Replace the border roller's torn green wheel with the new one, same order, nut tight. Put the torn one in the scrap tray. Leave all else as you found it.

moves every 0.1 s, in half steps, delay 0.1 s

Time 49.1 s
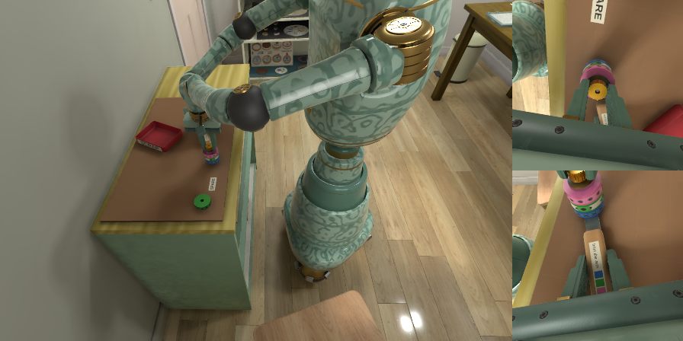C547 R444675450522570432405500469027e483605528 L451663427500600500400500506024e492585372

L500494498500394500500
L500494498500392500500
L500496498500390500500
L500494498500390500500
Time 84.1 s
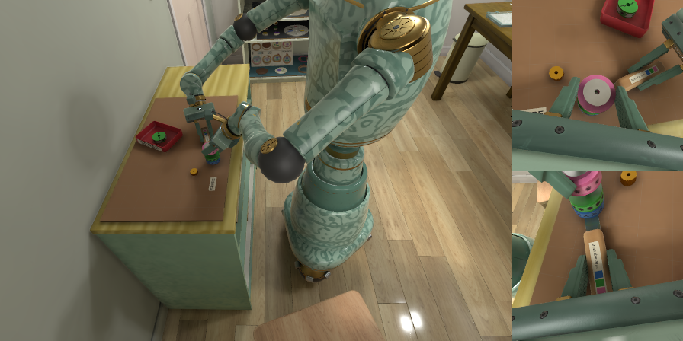C547 R444675450522571433405500469027e484606528 L449663428433571522532500595050e507601350

L504502499
L502504500
L502506500
L502506500
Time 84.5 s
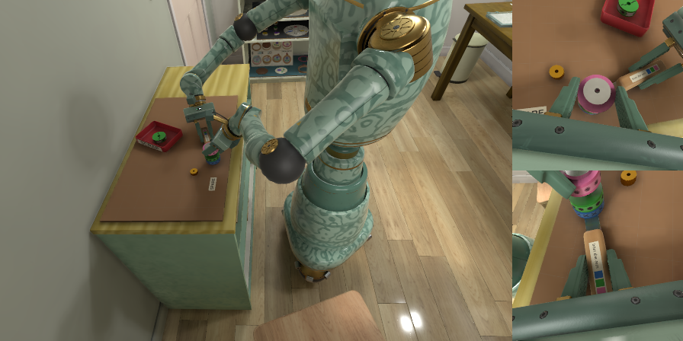C547 R444675450522571433405500469027e484606528 L449664427433571522532500595050e508601350

hold
hold
hold
hold
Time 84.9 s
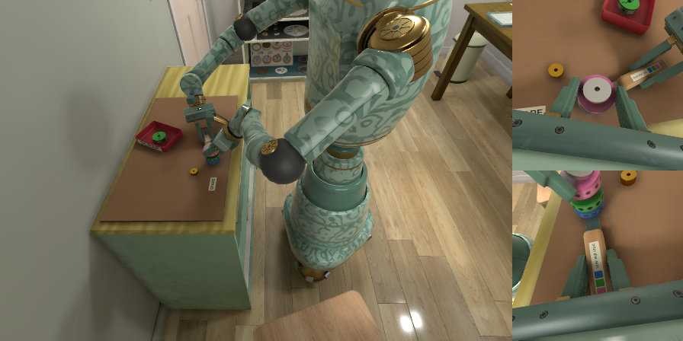C547 R444675450522571433405500469027e484606528 L449665428433571522532500595050e508602350

hold
hold
hold
L502494500
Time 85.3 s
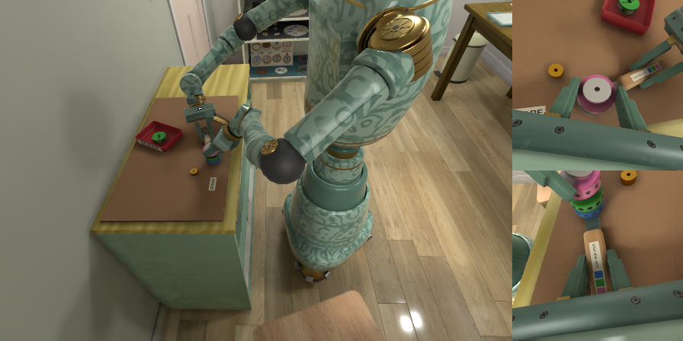C547 R444675450522571433405500469027e484606528 L449665428433571522532500595050e508602350

L502492500
L500492500
hold
hold
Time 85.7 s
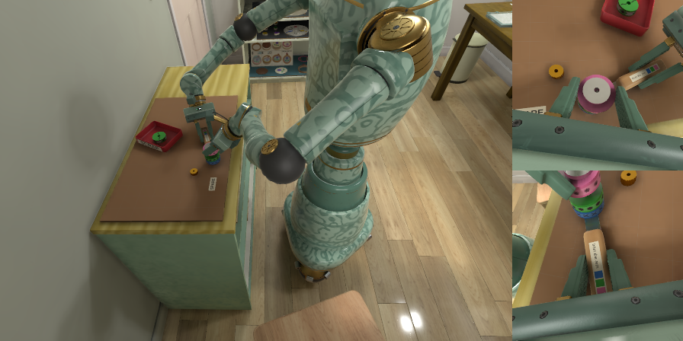C547 R444675450522571433405500469027e484606528 L449664428433570522532500595050e508601350

L502498500
hold
hold
L500498498
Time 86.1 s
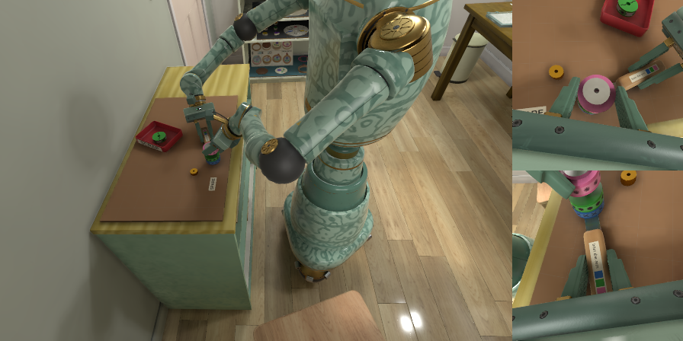C547 R444675450522571433405500469027e484606528 L449663428433571522532500595050e508601350

L499498498
hold
hold
hold
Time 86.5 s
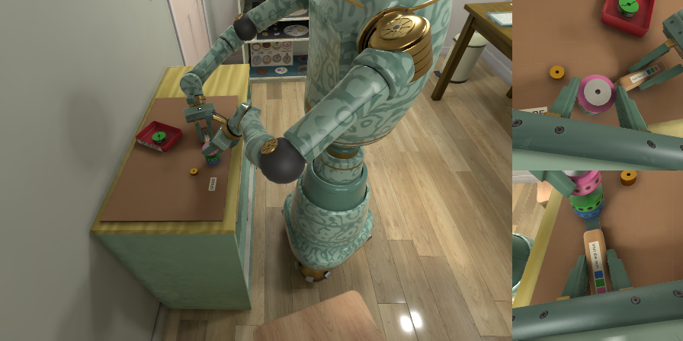C547 R444675450522571433405500469027e484606528 L449663427433571522532500595050e508601350

L500496500
hold
L502496500
hold
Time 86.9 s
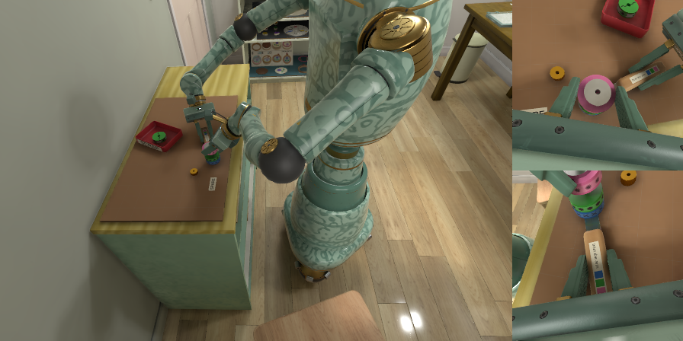C547 R444675450522571433405500469027e484606528 L449663427433571522532500595050e507601350

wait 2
L504500501
L504502501
L502506500
L502506500
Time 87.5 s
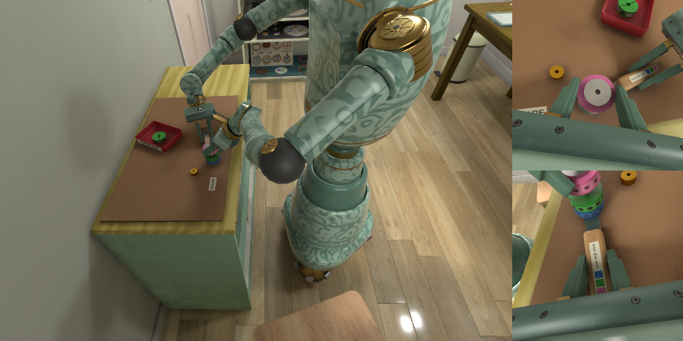C547 R444675450522571433405500469027e484606528 L449663427433571522532500595050e508601350

L502506500
hold
hold
hold
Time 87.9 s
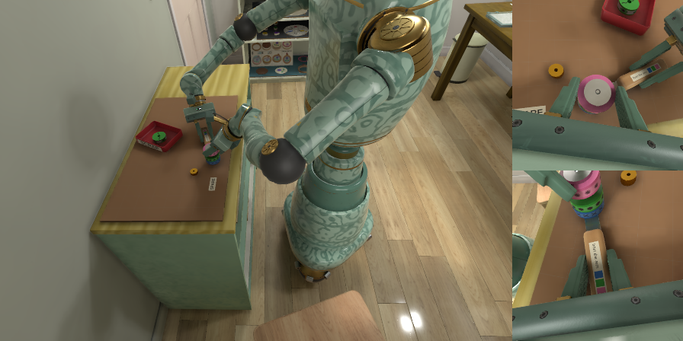C547 R444675450522571433405500469027e484606528 L449665428433571522532500595050e508602350

L500504500
L500510500
L502510500
L502508500
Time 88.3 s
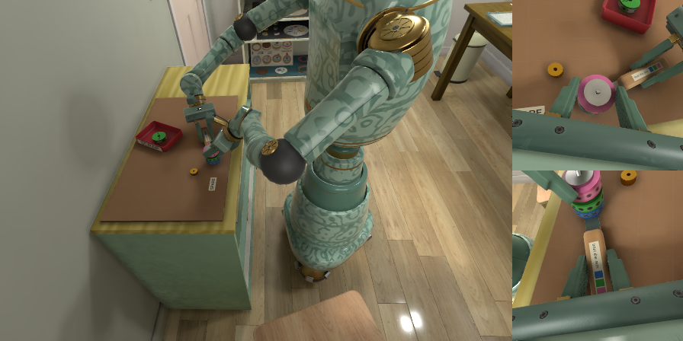C547 R444675450522571433405500469027e484606528 L449666428433571522532500595050e508603351

hold
L500504500500500500515
hold
L502500500
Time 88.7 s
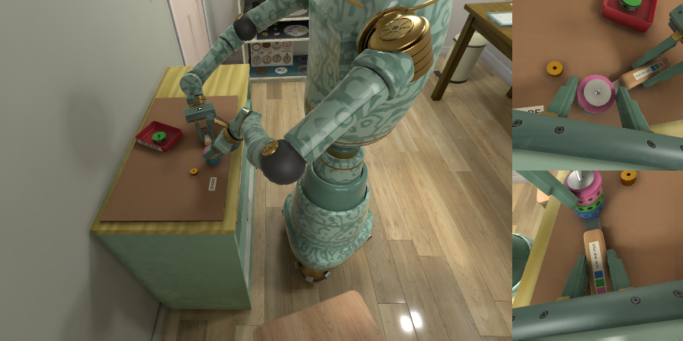C547 R444675450522571433405500469027e484606528 L449667428433571522532500595065e508603351

hold
hold
hold
L500488500
L502480499500500498500
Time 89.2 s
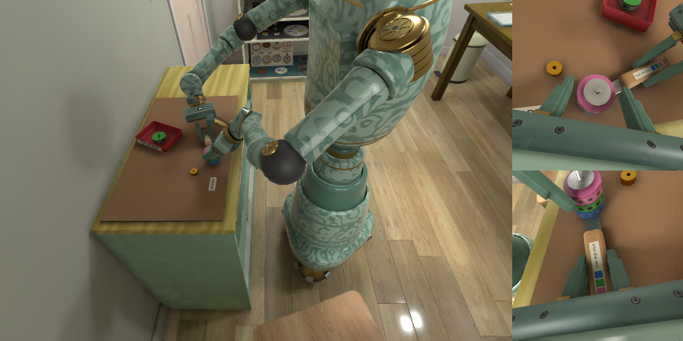C547 R444675450522571433405500469027e484606528 L449667428433571522532500595065e508603351

L502480499501496496500
L500484498501492494500
L500484498503486488500
L499482496502480484480
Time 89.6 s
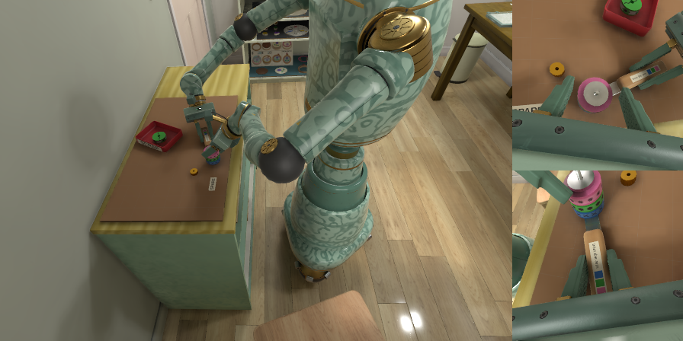C547 R444675450522571433405500469027e484606528 L450663427435573520528498596065e507601351

L492486490503474480500
L484496482504472476500
L479500478504472476500
L477504476504470476500
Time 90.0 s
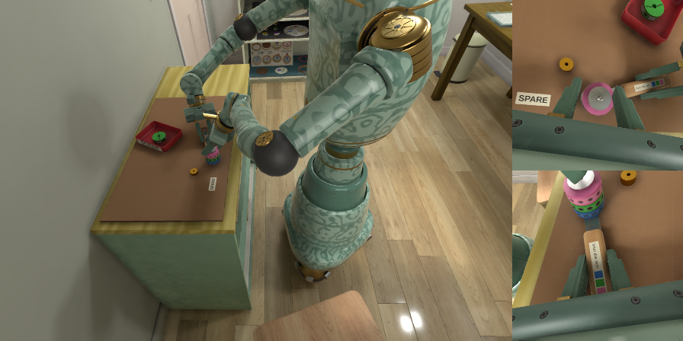C547 R444675450522571433405500469027e484606528 L447662424444582511508492599045e505599353

L475502475504470476500
L477504476506470477500
L477504476506470477500
L477502478504472476500
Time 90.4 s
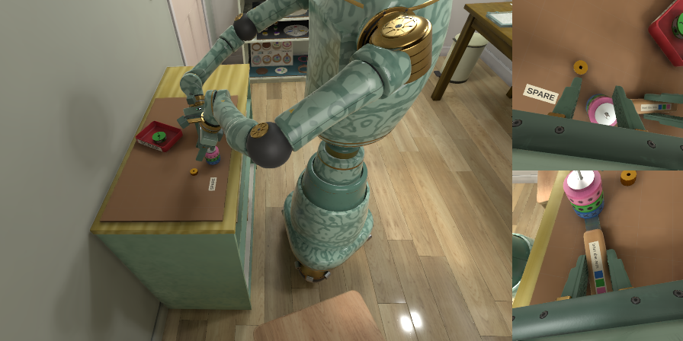C547 R444675450522571433405500469027e484606528 L442663419457590503485489598045e502596356

L477500478504472476500
L479504478504470476500
L481506479504470476500
L485510484504472476500
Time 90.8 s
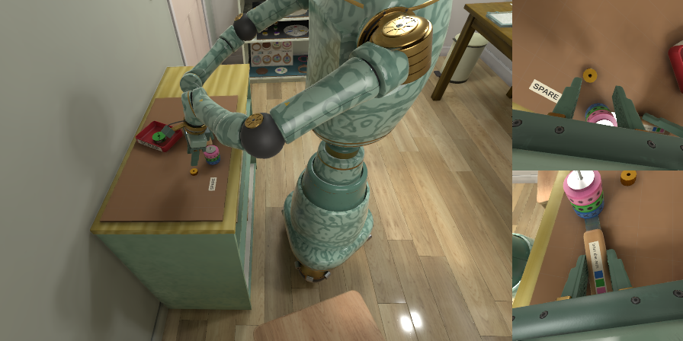C547 R444675450522571433405500469027e484606528 L437664415474597499462491592045e499594361

L493518488504472476500
L500526494503470478500
L504528499503472480500
L506526501504478483500
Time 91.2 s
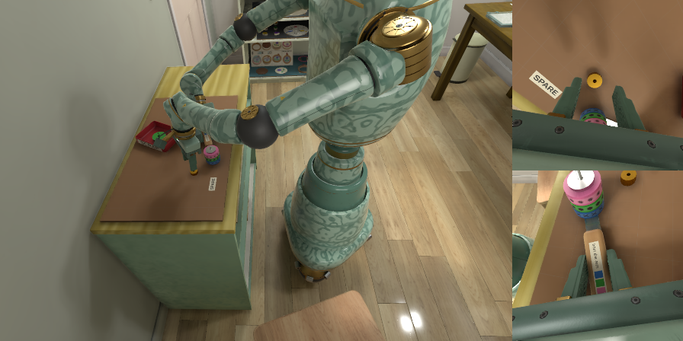C547 R444675450522571433405500469027e484606528 L436668412491600498442496581045e496595369

L504518501503484486500
L502510499502490492500
L502504500
hold
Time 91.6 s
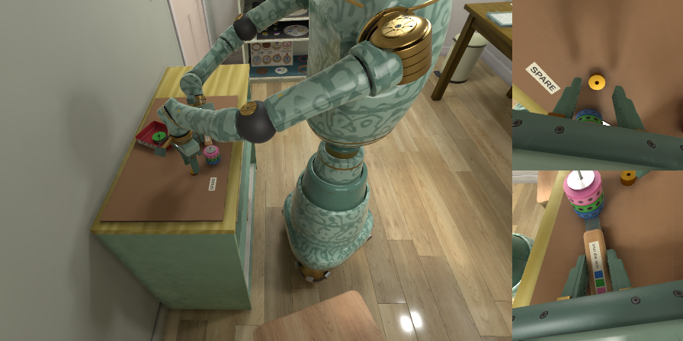C547 R444675450522571433405500469027e484606528 L436672412500600500434500575045e495597375

hold
hold
L500512498500500500494
L500524498
L502528500
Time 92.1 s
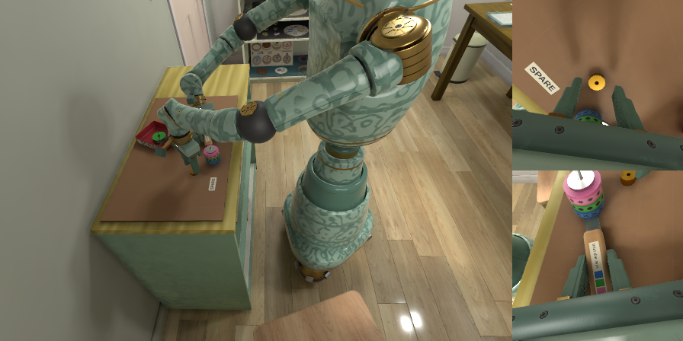C547 R444675450522571433405500469027e484606528 L436673412500600500434500575039e496597376

L502522500
L500512500
hold
hold
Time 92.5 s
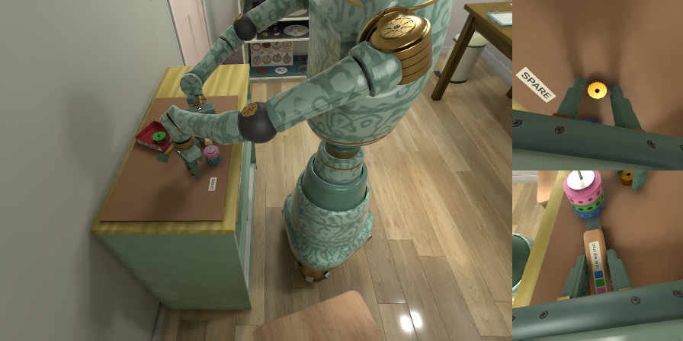C547 R444675450522571433405500469027e484606528 L436678412500600500434500575039e496600379

L502498500500500500461
hold
hold
hold
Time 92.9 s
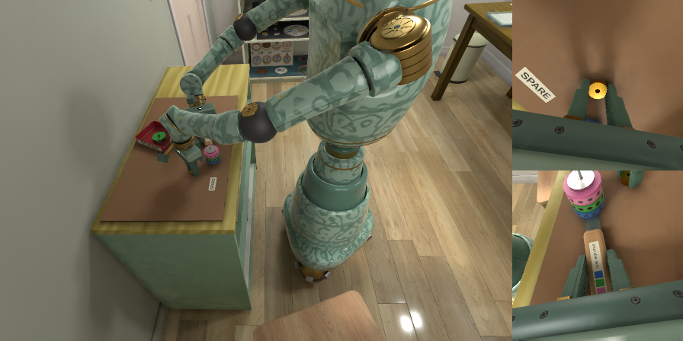C547 R444675450522571433405500469027e484606528 L436678412500600500434500575023e496600379

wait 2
L502494500500498500500
L500486500500496500500
L500480500500490500500
L502476500500482500500
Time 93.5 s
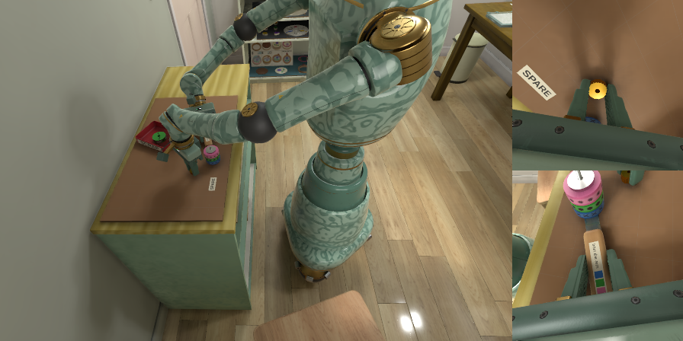C547 R444675450522571433405500469027e484606528 L436676412500600500432500573023e496599378

L502468500500474500500
L502462500500470500500e492474482
L507462504500466500500
L512462509500464500500
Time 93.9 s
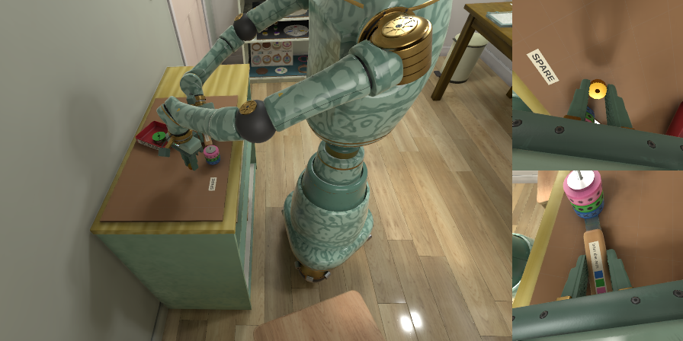C547 R444675450522571433405500469027e484606528 L436670413500600500419500558023e495596375

L520468517500462500500
L527472525500462498500
L532474531500464498500
L532474529498464500500
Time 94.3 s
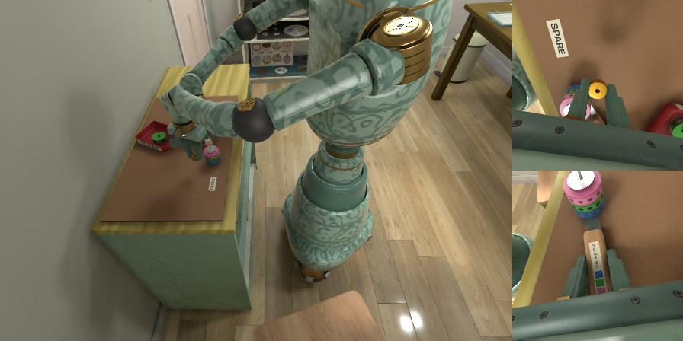C547 R444675450522571433405500469027e484606528 L441663417500600500406500534023e495592371

L534474529498462500500
L533474531500462498500
L530476528500464498500
L527480525500468500500
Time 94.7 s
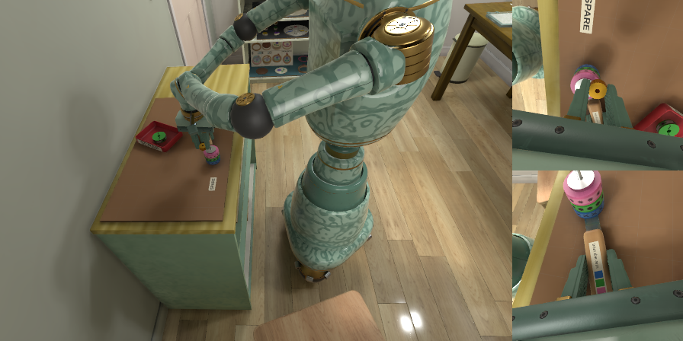C547 R444675450522571433405500469027e484606528 L448658423500600500400500507023e494588370

L520488519500472500500
L514500512500478498500
L507508506500484498500
L501512502500488500500
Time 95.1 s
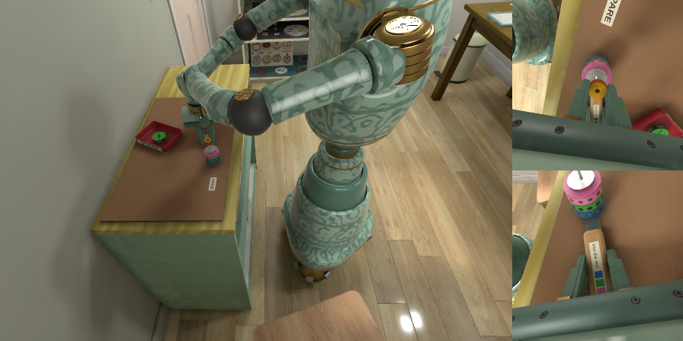C547 R444675450522571433405500469027e484606528 L451656427500600500401500488023e493586370

L500516500
L502518499
L502512500
hold
